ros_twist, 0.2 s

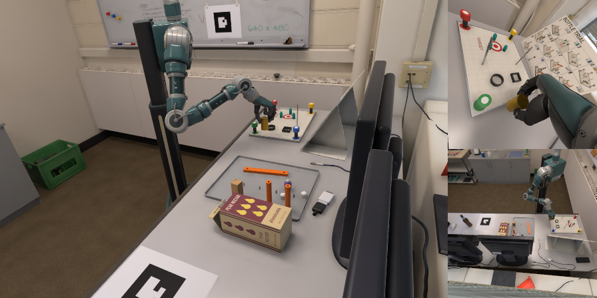R 413 -234 843, 0 -1 -100, 98 19 0, 28, tips 15 24 124, 24 67 125, 7 67 125, -10 43 56, -22 42 51. Base. Camera 174 -1490 1420, 2 87 -49, 99 -8 -10

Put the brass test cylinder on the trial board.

twist: {linear: {x: 0.118, y: 0.192, z: -0.005}, angular: {x: 0.00, y: 0.02, z: 0.51}}
gripper: {position: 0.013}
thumb: {thumb_x: 0.000, thumb_y: 0.000, thumb_z: 0.000}
index: {index_x: 0.000, index_y: 0.000, index_z: 0.000}
middle: {middle_x: 0.000, middle_y: 0.000, middle_z: 0.000}
ring: {ring_x: 0.000, ring_y: 0.000, ring_z: 0.000}
little: {little_x: 0.000, little_y: 0.000, little_z: 0.000}
cmd_vel: {linear: {x: 0.000, y: 0.000}, angular: {z: 0.00}}
